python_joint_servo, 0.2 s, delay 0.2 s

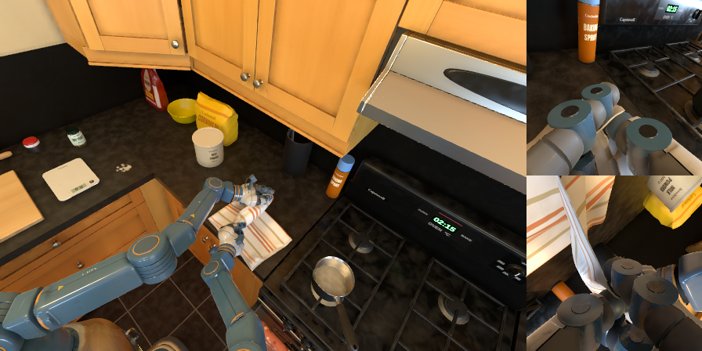R joints 18 63 40 107 -1 -40 -97, 626 50 1069, 83 48 -30, -12 66 74, 0, tips 0 4 110, 23 0 115, -22 -8 110. L joints -26 92 -85 56 -34 -62 -172, 791 52 1087, 75 -57 -34, -52 -82 23, 0, tips 0 -1 113, 22 -5 118, -22 -5 117. Torso joints 269. Camera 296 -293 1870, 53 41 -74, 67 -74 8
right.servo_j([0.321, 1.092, 0.690, 1.869, -0.017, -0.702, -1.697])
right.gripper.move(0.000)
right.move_thumb(0.000, 0.004, 0.110)
right.move_index(0.023, 0.000, 0.115)
right.move_middle(-0.022, -0.008, 0.110)
left.servo_j([-0.446, 1.600, -1.483, 0.983, -0.589, -1.074, -3.008])
left.gripper.move(0.000)
left.move_thumb(0.000, -0.001, 0.113)
left.move_index(0.022, -0.005, 0.118)
left.move_middle(-0.022, -0.005, 0.117)
torso.move(0.269)

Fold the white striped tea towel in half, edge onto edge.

right.servo_j([0.480, 1.183, 0.747, 1.888, -0.071, -0.672, -1.546])
right.move_thumb(0.000, 0.013, 0.102)
right.move_index(0.015, -0.010, 0.107)
right.move_middle(-0.016, -0.011, 0.108)
left.servo_j([-0.502, 1.749, -1.572, 0.993, -0.410, -1.026, -3.003])
left.move_thumb(0.000, -0.013, 0.103)
left.move_index(0.015, 0.006, 0.111)
left.move_middle(-0.016, 0.005, 0.110)
torso.move(0.270)
